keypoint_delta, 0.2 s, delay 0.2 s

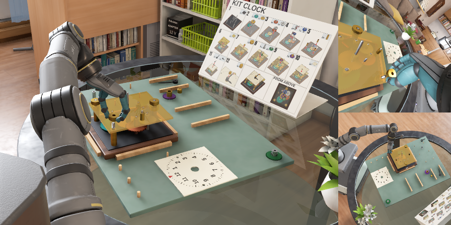R -122 529 918, 0 100 0, 95 0 -32, 19, tips 13 23 104, 20 55 106, 5 55 105. Base. Camera 649, 1 49 87, 100 -3 0

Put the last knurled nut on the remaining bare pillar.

R496504501514499496486499505t502511497i499493498m500495498 B500500500
